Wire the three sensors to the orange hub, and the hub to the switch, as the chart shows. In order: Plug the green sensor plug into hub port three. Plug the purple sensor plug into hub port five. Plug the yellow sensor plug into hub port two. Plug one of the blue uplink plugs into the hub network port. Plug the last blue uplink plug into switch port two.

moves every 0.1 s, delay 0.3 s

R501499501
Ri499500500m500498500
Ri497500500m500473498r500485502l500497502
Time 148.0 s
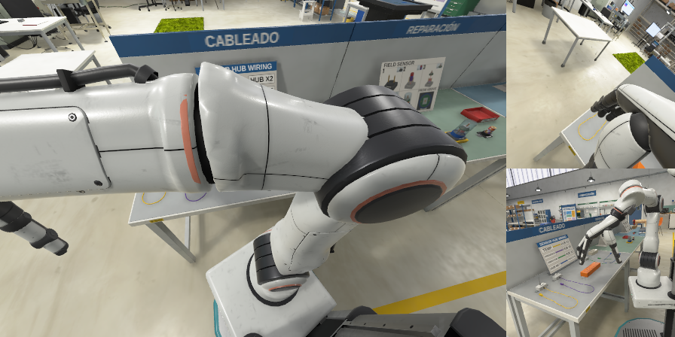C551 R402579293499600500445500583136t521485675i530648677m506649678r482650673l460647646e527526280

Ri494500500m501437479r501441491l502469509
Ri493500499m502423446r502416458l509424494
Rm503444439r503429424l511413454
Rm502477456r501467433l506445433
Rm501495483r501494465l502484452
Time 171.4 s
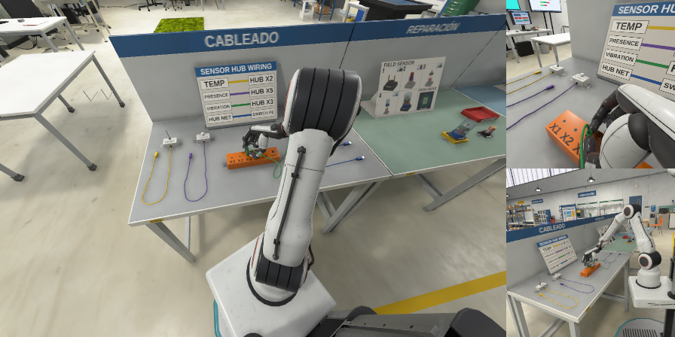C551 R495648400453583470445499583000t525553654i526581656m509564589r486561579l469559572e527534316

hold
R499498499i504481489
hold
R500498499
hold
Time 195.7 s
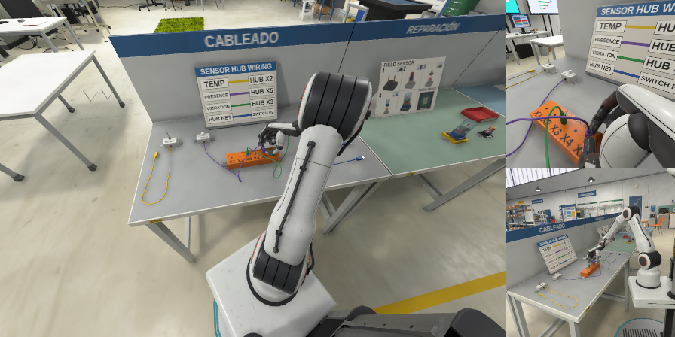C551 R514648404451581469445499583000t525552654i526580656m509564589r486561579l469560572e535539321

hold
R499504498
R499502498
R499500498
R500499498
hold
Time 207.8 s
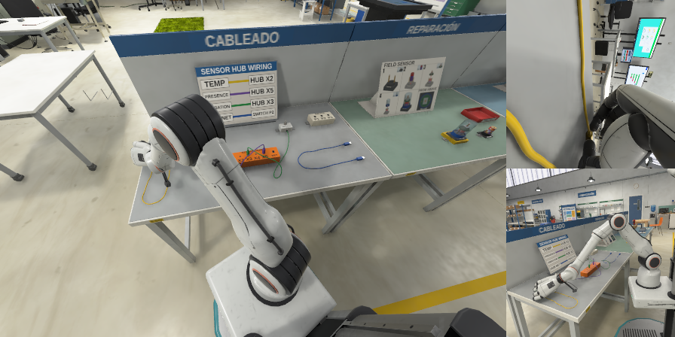C551 R379657410494555583400499493005t524548655i525587657m509561605r486557594l470556585e474546315

Rt501503500i501494499
Rt501503500i501494499
Rt501503500i501494499
Rt500500499i500497498
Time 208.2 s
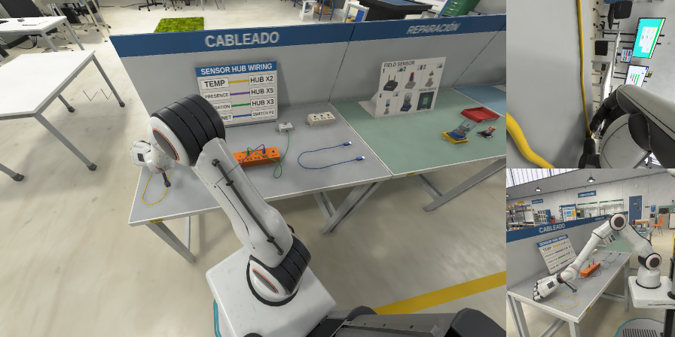C551 R379657410493555583400499493001t524551655i525584658m509561605r486557594l470556585e474546315

Rt501504497i501494496m500500497r500501497l500500497
Rt502508495i502490494m500500495r500500496l501500496
Rt502509496r500500496l501501496
Ri502490496m500500495r499500496l501501496
Rm500500496r499500496l501501496
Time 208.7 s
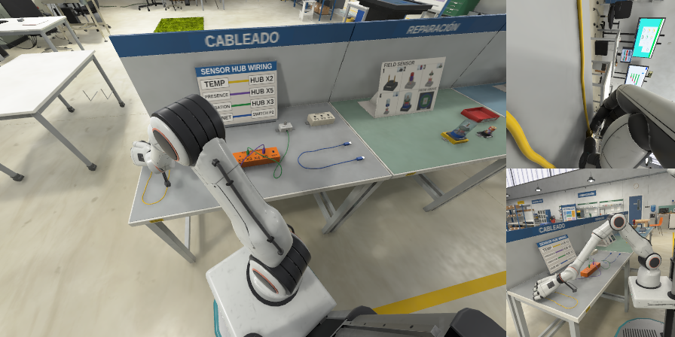C551 R379657410494555583400499493000t524552653i526582656m509562602r486558591l470556582e474546315

Rm500500496r500500496
Rm500500496r500501496l500501497
R502496500500500500500m500500496r500501496l500501497
R503492499500500501500m500500496r500501496l500501497
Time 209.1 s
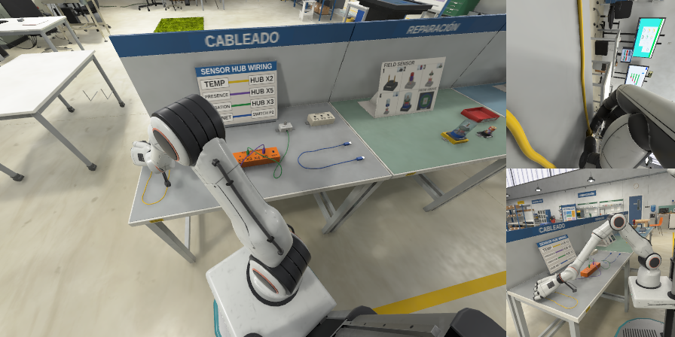C551 R379657410494555583400499493000t524553653i526582656m509562597r486557586l470557577e474546315

R505484499501500503500t501507497i501492496m500501496r500501496l500501497
R507476499500500505500t500504498i500495498m500501497
R511466499499501509500t500503499i500496499m500502498r499502498l500501498
R519462499496502513500t501504498i501495498m500502498r499502499
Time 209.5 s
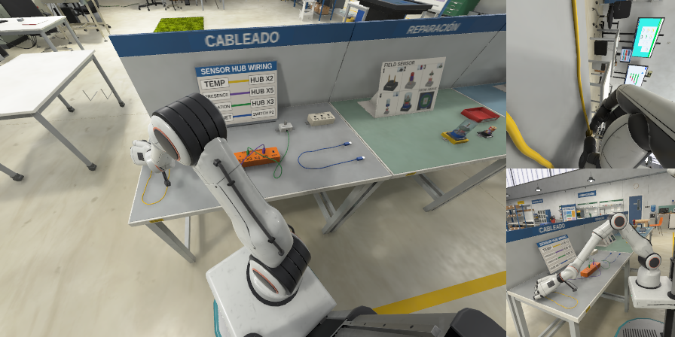C551 R380654409493555583400497493000t525552654i526581656m509562592r486558581l469558574e476544314

R526457498494502516500t501506498i501494497m500501499r499502499
R530456499492502517500t501507497i501493496
R535461499490502517500t501508497i502492496
R542470498488502517500t501509496i502491496
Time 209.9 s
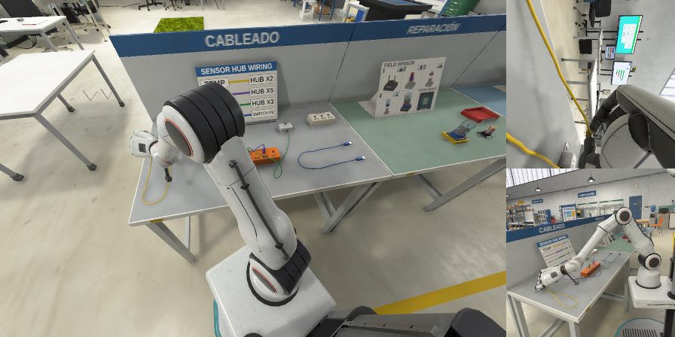C551 R387638409484557580402479495000t525552654i526581657m509564589r486560579l469559572e487536308

R549480497486502515500
R552491496484503513500t501510496i501490495
R554496497482504511500
R553498497482504510500
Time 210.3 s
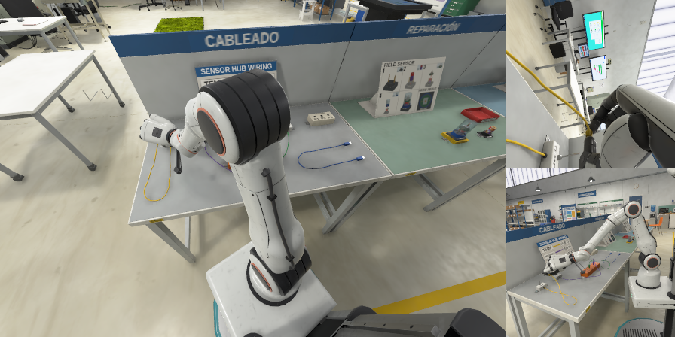C551 R404625407470564570411455503000t524552654i526581656m509564589r486561579l469559572e502530301

R553498497481504510500
R553498497481504509500
R553499497480505508500
R553499497479506507500
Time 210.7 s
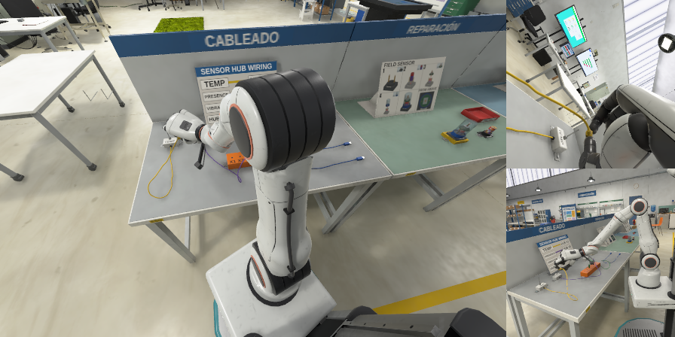C551 R426625404460575553420443521000t524552654i526581656m509564589r486561579l469559572e511527295

R553499498478506505500
R552499498477507504500
R552498498477507504500
R553498498476508503500
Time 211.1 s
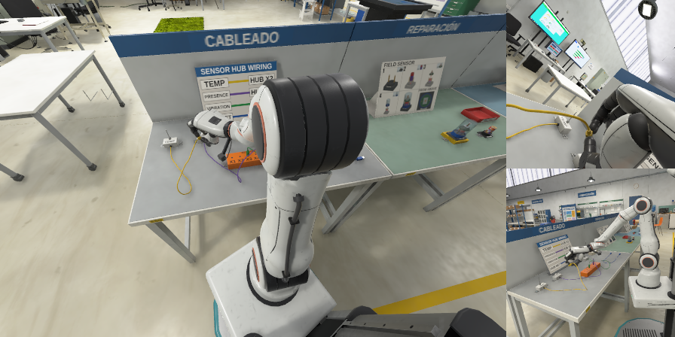C551 R449625402454583532429444544000t524552654i526581656m509564589r486561579l469559572e516526291

R550503499475508501500
R544510499475507499500
R536516500475506498500
R530521501476505498500
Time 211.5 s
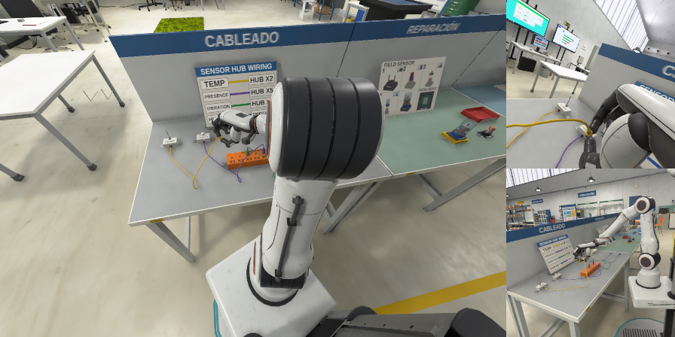C551 R471625399451587506439461569000t524552654i526581656m509564589r486561579l469559572e519526291

R522524502479503497500
R514525502483502497500
R507521501488501498500
R503515501493500499500
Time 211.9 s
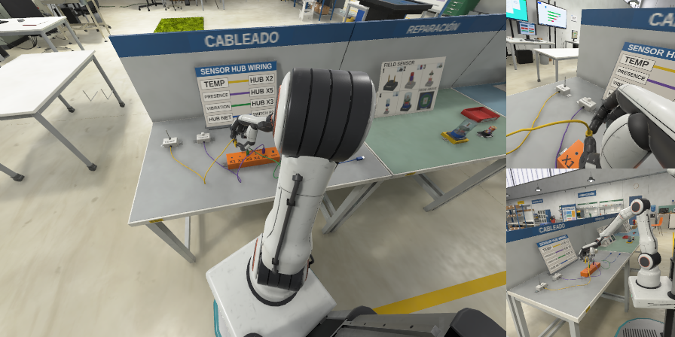C551 R485634398452585479444488582000t524552654i526581656m509564589r486561579l469559572e522529302

R501508501497500499500
R500503499499500499500t501507498i501492497
R500500499t501504499i501495498r500501499
hold
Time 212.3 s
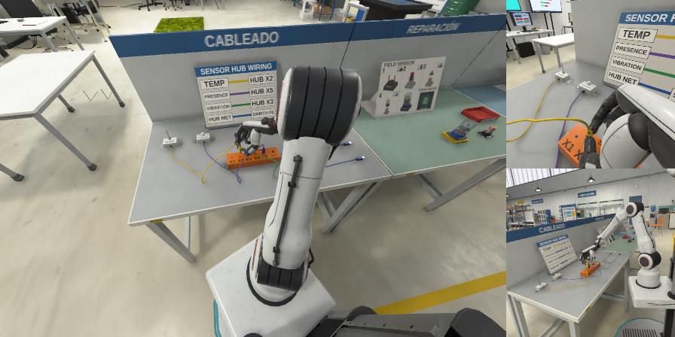C551 R487641398453582468444500583000t524552654i526581656m509564589r486561579l469559572e524531310

Rr500501500
hold
hold
R499499499
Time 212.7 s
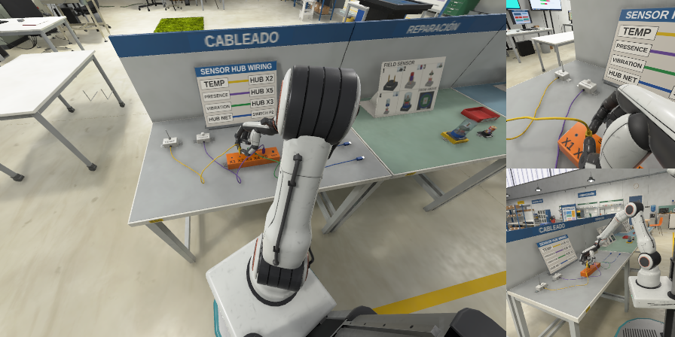C551 R487641398453583468445501583000t525552655i526581657m509564589r486561579l469559572e524531310

hold
hold
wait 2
R499502500500500501500t500507497i501493497l500500501
R499505500499500502500i502492496
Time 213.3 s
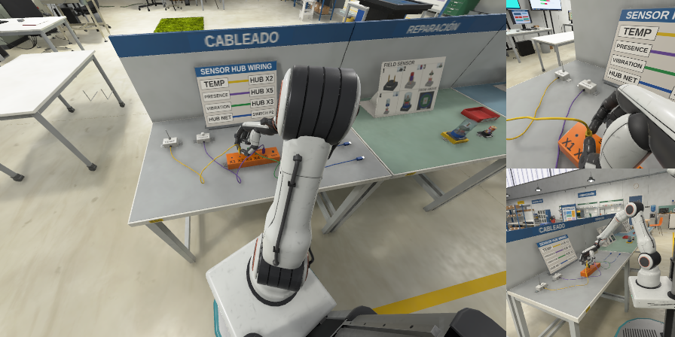C551 R486641398453583468445501583000t525552655i526581657m509564589r486561579l469559572e524531310

R499506499
R499505499500500501500l501500500
R499504499500500501500
R500504499
R500503500
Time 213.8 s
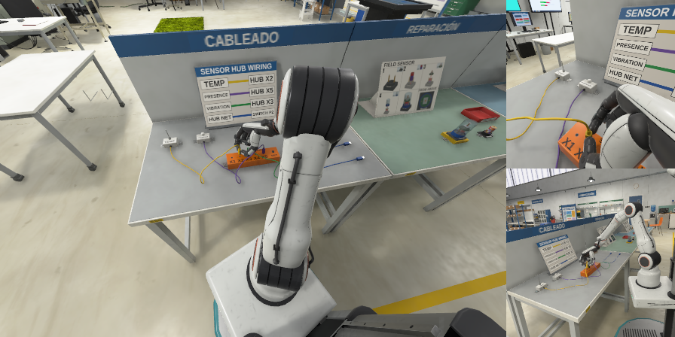C551 R486643398452581467445500583000t524552655i527581657m509564589r486561580l468559572e524532312

R500502500
R500502499
R500502499
R500502499
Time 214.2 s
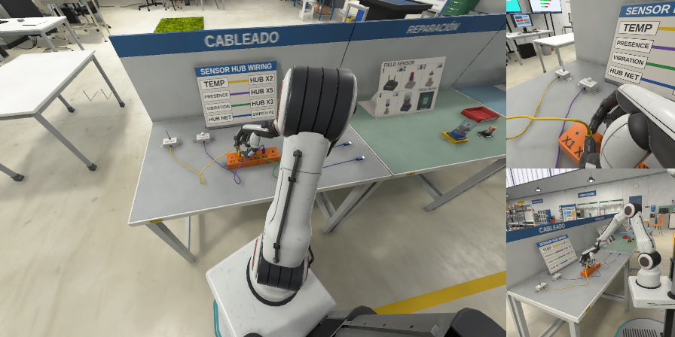C551 R486645398451581467445500583000t524552655i527581657m509564589r486561580l469559572e524533313

R500503499t502508497i501491496
R500504499t502510496i501490495
R500505499t502512495i502488494
Rt501513494i502487493
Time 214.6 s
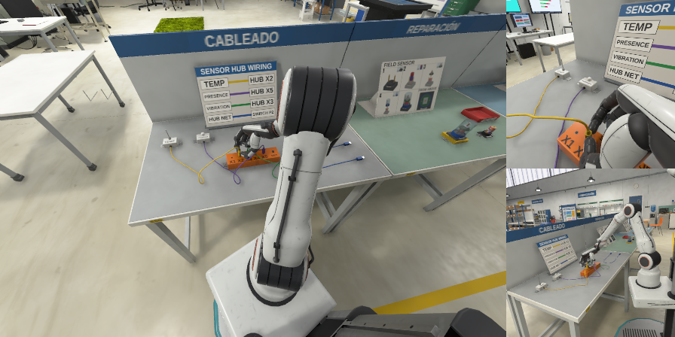C551 R486646398451581467445500583000t524552654i527580657m509564589r486561580l469559572e524533314

Rt501515493i502486492
Rt501516492i502484491
hold
Rt502518491i504483490
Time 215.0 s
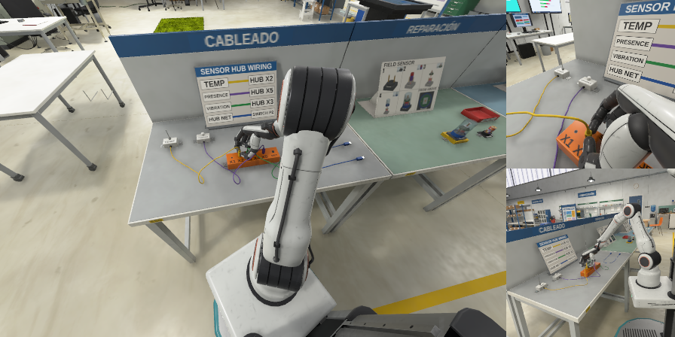C551 R486647398451581468445500583000t525552654i526580656m509564589r486561580l469559572e524533314

R499504497t502520490i504481489
R499505497
R499505498
R500507497
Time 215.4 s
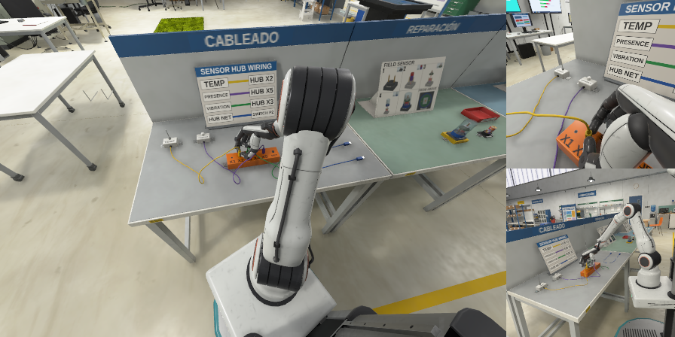C551 R486647398451581468445500583000t525552654i531580656m509564589r486561580l469559572e524533314

R500508497
R499509497
hold
hold
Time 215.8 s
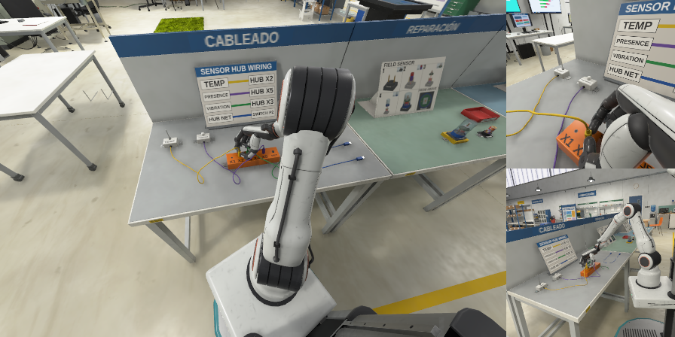C551 R486648398451581468445500583000t525552654i526580656m509564589r486561580l469559572e525534315

hold
R500504497
R500502497
R500500497
R500499497
hold
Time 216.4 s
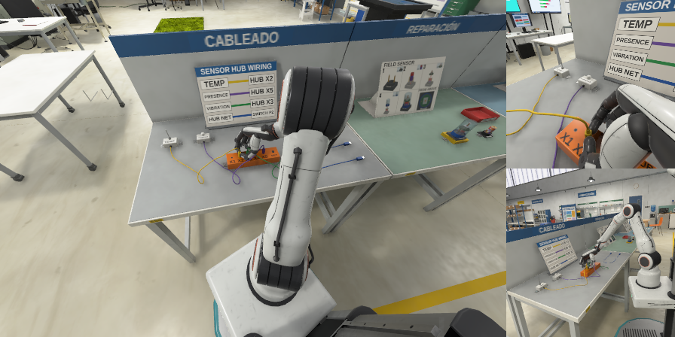C551 R486648398451581468445500583000t525552654i526580656m509564589r486561580l469559572e525534315

hold
R500499498
R500498498
hold
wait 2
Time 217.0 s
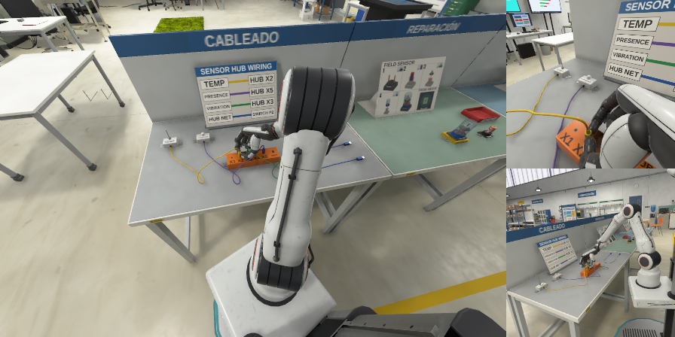C551 R486648398451581467445500583000t524552655i526580657m509564589r486561580l469559572e525533315

Rt502513493i503487492m500499504r500499502l501499502
Rt501501498i500500497m500497510r500498504l501498504
Rt500492500i498508500m500499510r500497512l501497510
Rt500490500i498510500m500499507r500497510l501498506
Rt500490501i498510501m499500505
Rt500496500i499504500m499500504r500500503l500500502
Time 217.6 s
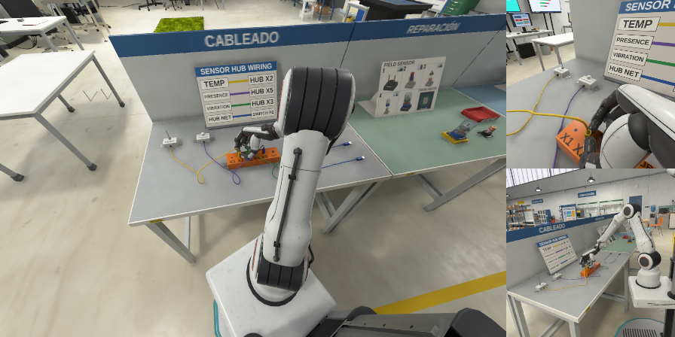C551 R486648398451581467445500583000t524552654i526581656m509562596r486560583l469558575e525533315

Ri500500499r500500503
Rt500501500i500498500m500500503l500500502
R501499499m500500503l501500502
R501498499
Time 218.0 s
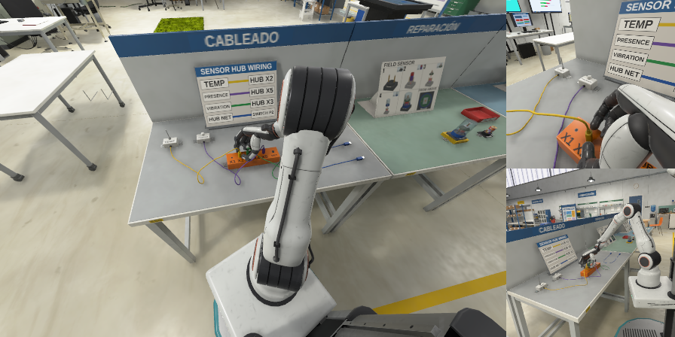C551 R486648398451581467445500583013t524542654i524592657m509562602r486557592l469556581e525533315

R501497500
R501497501l500499501
R502494501
R504491502
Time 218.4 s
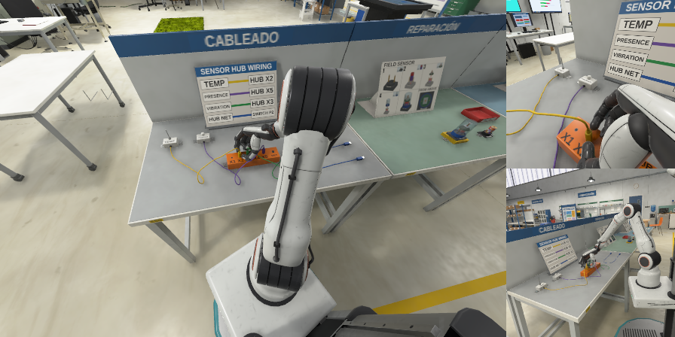C551 R486647397451581467445500583012t524543655i524591657m509561605r486557594l470556584e525533314

R506487503
R506486503
R505487503
R505490503
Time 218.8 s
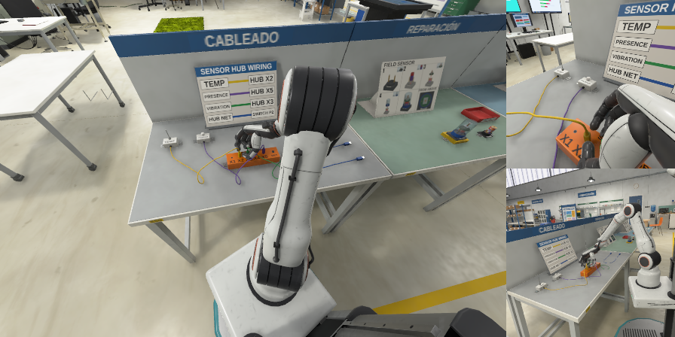C551 R488644399451581468445500583012t524543655i524591657m509561605r486557594l469555585e525533313

R503494501
hold
hold
R501488499505500500500
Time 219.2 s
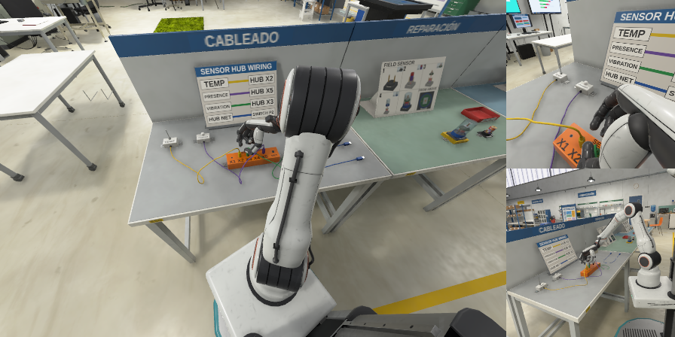C551 R490639400451581468445500583012t524543655i524591657m509561605r486557594l469555585e525532312

R503477499510501499500
R508467498515502498500
R514465496518503498500
R526471495521507497500
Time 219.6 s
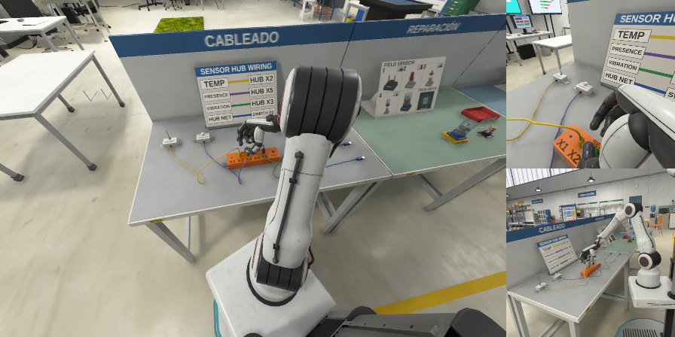C551 R490636400451583472445496583012t524543655i524591657m509561605r486557594l469555585e524530307

R538481495521510496500
R546491495519512495500
R549499495517513493500
R551502496516514491500
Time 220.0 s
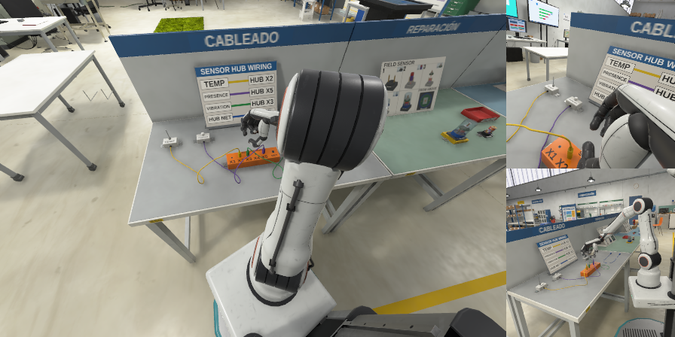C551 R499623401454589501451474583012t524543655i524591657m509561605r486557594l470555585e521526288

R551501497515514489500
R549501499512513487500
R549502500511512486500
R548502502509511485500
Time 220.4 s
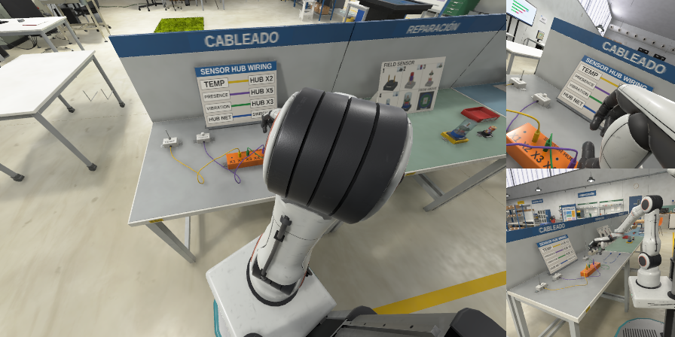C551 R522622401467588534464455582012t524543655i524591657m509561605r486557594l470555585e517525277

R548502503507511485500
R549502503506511484500
R549502502505511483500
R549501501503511482500
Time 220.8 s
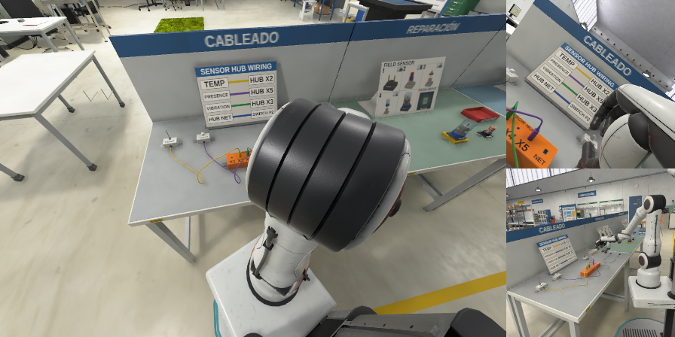C551 R545622402492585552469448580012t524543655i524591657m509561605r486557594l470555585e515525275

R548501500502511482500
R549502499501511482500
R549502498499510482500
R549501499498509482500
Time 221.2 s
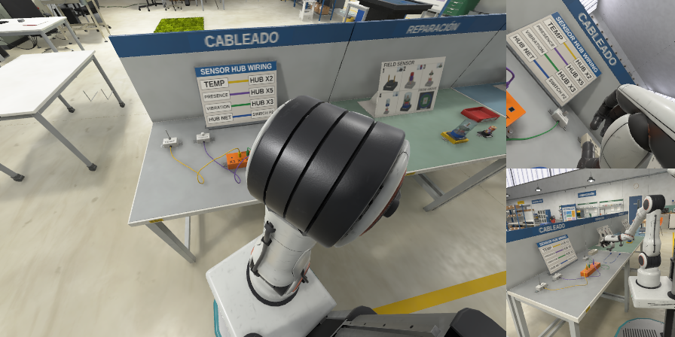C551 R568622403521579557469450581012t524543655i524591657m509561605r486557594l470555585e516525277

R550502499496509482500
R550504501495509483500
R549506503494508484500
R547513503491507486500
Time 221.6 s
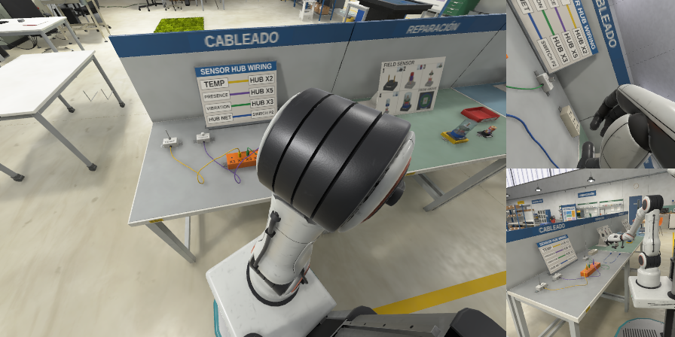C551 R591622403549571551469459586012t524543655i524591657m509561605r486557594l470555585e520525281

R544522503490506488500
R539530503489505490500
R534534503488503491500
R528531503490502493500
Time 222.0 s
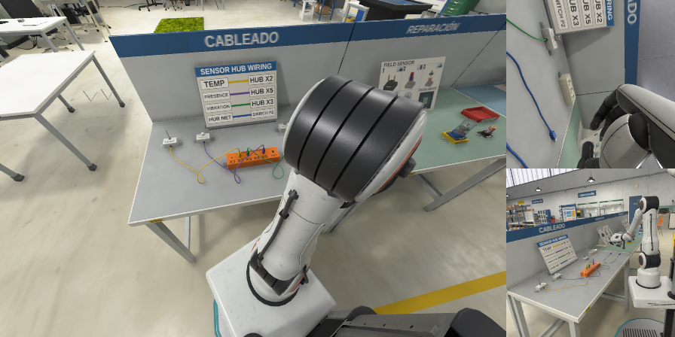C551 R613626403568563537472476593012t524543655i524591657m509561605r486557594l470555585e529527290

R522526502492502495500
R515519501494501496500
R510513501496501497500
R505507500
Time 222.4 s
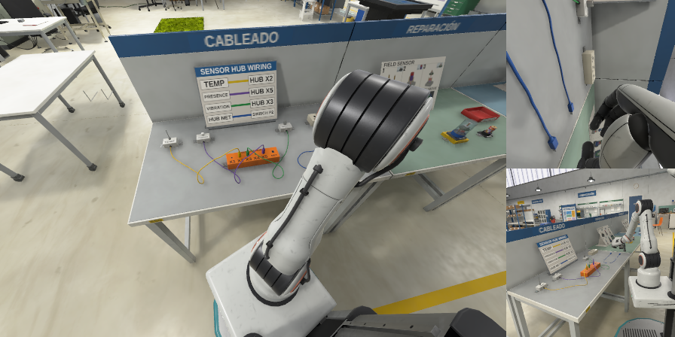C551 R628640403576560524474494596012t524543655i524591657m509561605r486557594l470555585e539531301

hold
hold
hold
hold
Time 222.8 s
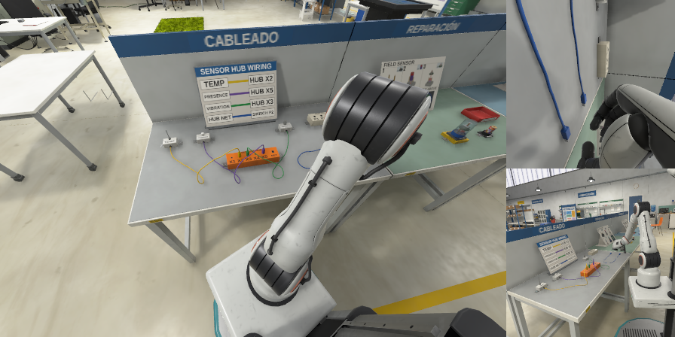C551 R633645403578559520476500597012t524543655i524591657m509561605r486557594l470555585e542533304

hold
R500509499499499500500
R502518498499498500500
R502522498500498500500
R501519498
R499515499
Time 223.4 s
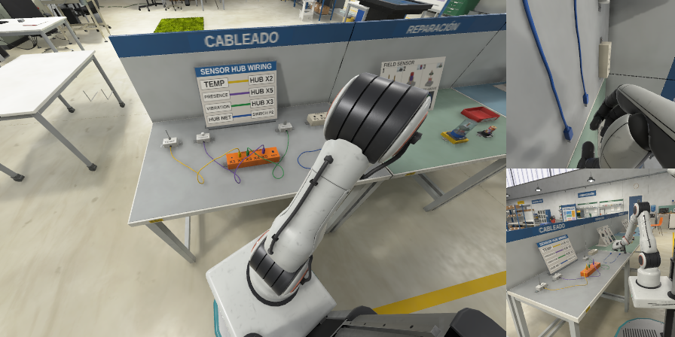C551 R633649403578559521474501597012t524543655i524591657m509561605r486557594l470555585e544534306

R499509499
R499503499
hold
R499500500
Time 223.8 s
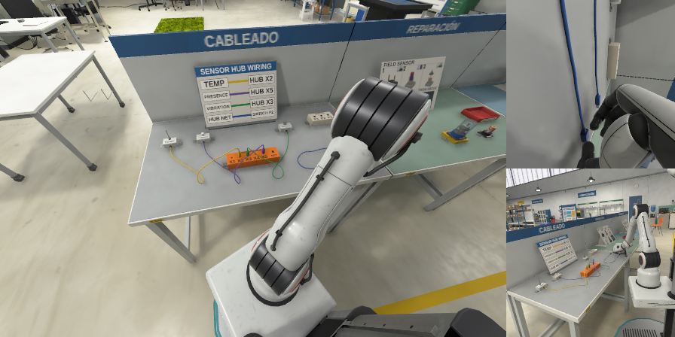C551 R633656403578559521473500596012t524543655i524591657m509561605r486557594l470555585e547536309

hold
hold
R500501500
R501503500
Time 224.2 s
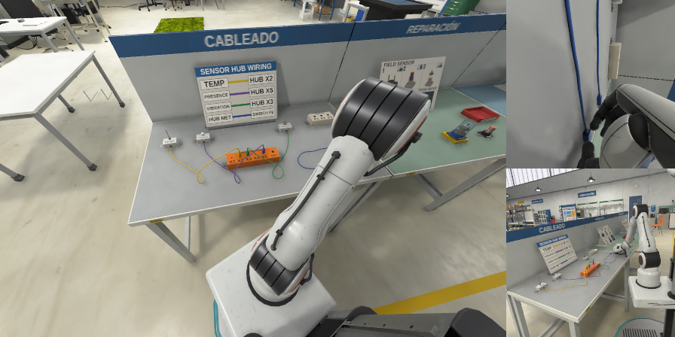C551 R633656403578559521473500596012t524543655i524591657m509561605r486557594l470555585e548537309

R501504500
R500504500
R499505499
R499505499
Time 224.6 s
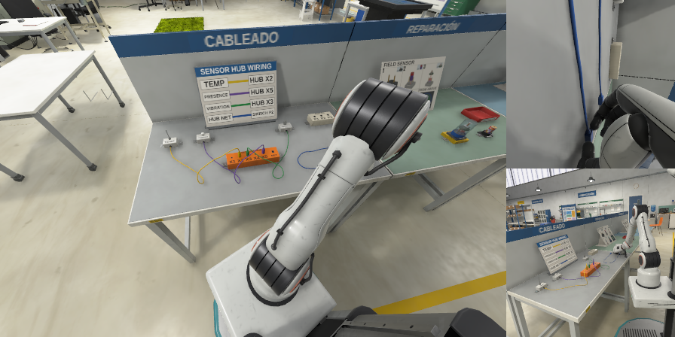C551 R634658403578559522473500596012t524543654i524591657m509561605r486557594l470555585e549537310

hold
hold
R499505498t502500501
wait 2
Rt501504500i500495500
hold
Rt501504500i501495500
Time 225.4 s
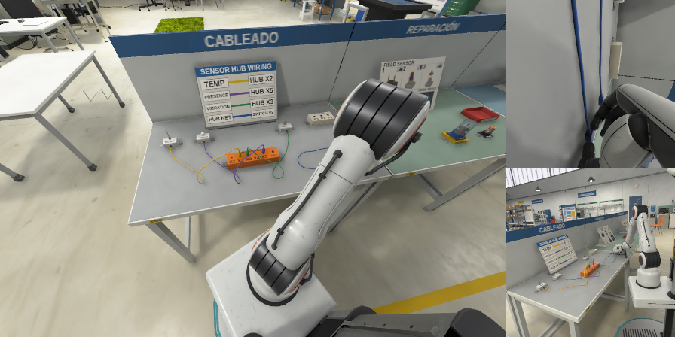C551 R634658404578559522473500596011t523543654i525590656m509561605r486557594l470555585e549538310

Rt501503500i501495500
Ri501494500
Rt501502500
Rt501503500i501494499
Ri501494499
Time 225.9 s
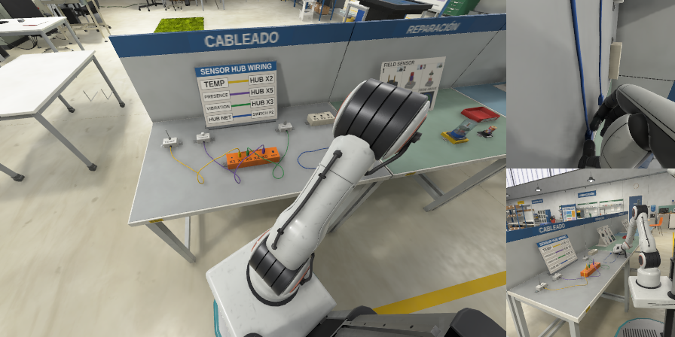C551 R634658404578558522473500596005t524548654i525587657m509561605r486557594l470555585e549538310

Rt501503500
Rt501503500i501494500
Rt500500499i500498499r500500499
Rt501503498i501494497m500500497r500500497l501501498
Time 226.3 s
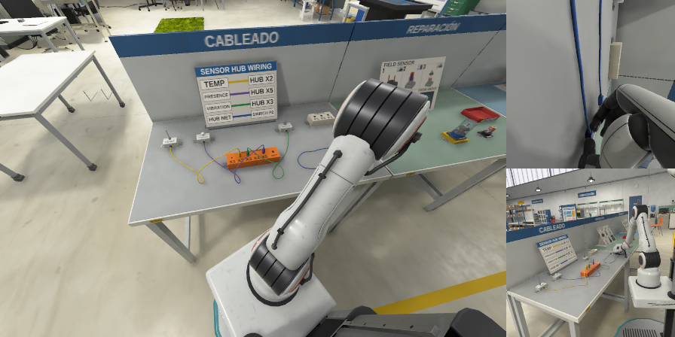C551 R634657404578558522473500596002t524550654i525585657m509561605r486557594l470555585e549538310

Rt501507496i502491495m500500495r500500496l501501496
Rt501508496i502490495r500500496
Rt501508497i502490496m500500495r500500496l501501496
Rm500500496r500500496l501501496
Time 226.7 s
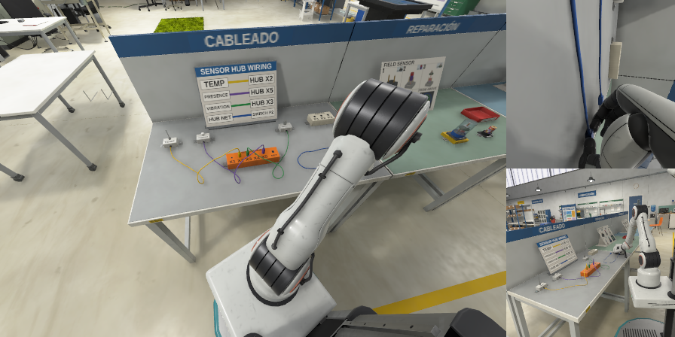C551 R634658404578558522473500596000t524551653i526583656m509562602r486557592l470556583e549538310

Rm500500496r500500496
Rt501508497m500500496r500501496l500501497
Rm500500496r500501496l500501497
R499497499500500500500m500500496r500501496l500501497
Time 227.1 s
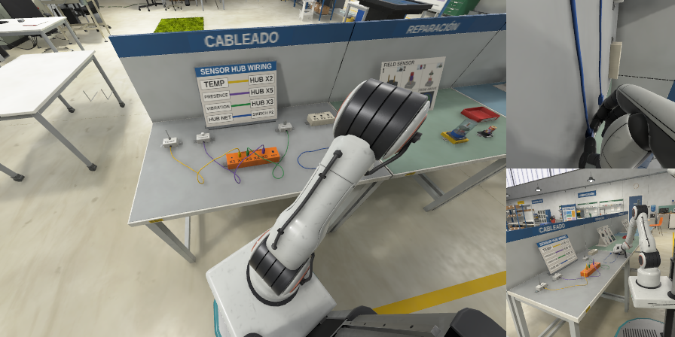C551 R634658404578558522473500596000t524552653i526583656m509562597r486557587l470557578e549538310

R499492498m500501496r499501496l500501497
R498484498502500500500t501507497i501492496m500501497
R495476498505500500500t501504499i501495498m500501497r499502498l500501498
R490468498508500503500t501503499i501496498m500502498r500502498l500501499
